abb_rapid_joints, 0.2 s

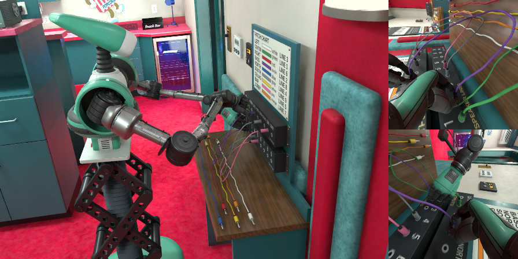R joints 60 24 -59 94 44 -47 -47, 598 47 1046, 79 1 -61, -1 100 0, 0, tips 18 35 124, 17 56 125, 7 44 63, -10 42 56, -22 41 51. L joints 43 47 -53 94 71 -28 -80, 597 138 932, 80 0 -61, 0 100 0, 1, tips 16 -36 125, 16 -58 126, 7 -45 63, -10 -42 56, -22 -41 51. Torso joints 319. Base. Camera 216 -1347 1638, 8 91 -41, 99 -13 -8
T_ROB_R: MoveAbsJ [59.9,23.8,-59.4,94.0,43.8,-47.0,-47.1], vmax, fine, tool0;
T_ROB_R: g_MoveTo 0.3;
T_ROB_R: Set_thumb [18.0,35.1,124.0];
T_ROB_R: Set_index [16.9,56.4,125.3];
T_ROB_R: Set_middle [6.8,44.3,63.0];
T_ROB_R: Set_ring [-10.2,41.8,56.5];
T_ROB_R: Set_little [-21.6,41.1,51.3];
T_ROB_L: MoveAbsJ [42.6,46.8,-52.7,94.2,70.7,-28.5,-80.0], vmax, fine, tool0;
T_ROB_L: g_MoveTo 0.9;
T_ROB_L: Set_thumb [15.9,-35.6,124.5];
T_ROB_L: Set_index [16.1,-57.7,126.1];
T_ROB_L: Set_middle [6.6,-45.3,63.0];
T_ROB_L: Set_ring [-9.8,-42.1,56.2];
T_ROB_L: Set_little [-21.8,-41.1,51.2];
Set_torso [318.7];
Set_base [0.0,0.0,0.0];

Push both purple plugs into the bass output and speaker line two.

T_ROB_R: MoveAbsJ [59.7,23.8,-59.2,94.4,42.7,-47.1,-46.4], vmax, fine, tool0;
T_ROB_R: g_MoveTo 0.0;
T_ROB_R: Set_thumb [18.0,61.9,111.9];
T_ROB_R: Set_index [21.4,28.2,111.0];
T_ROB_R: Set_middle [6.8,44.3,62.8];
T_ROB_R: Set_ring [-10.4,42.0,56.3];
T_ROB_R: Set_little [-21.5,41.9,50.3];
T_ROB_L: MoveAbsJ [42.3,46.8,-52.6,94.5,69.5,-28.1,-79.1], vmax, fine, tool0;
T_ROB_L: g_MoveTo 0.0;
T_ROB_L: Set_thumb [18.0,-64.6,111.8];
T_ROB_L: Set_index [21.8,-27.7,111.4];
T_ROB_L: Set_middle [6.6,-45.2,62.8];
T_ROB_L: Set_ring [-9.8,-43.6,55.4];
T_ROB_L: Set_little [-21.4,-40.9,51.3];
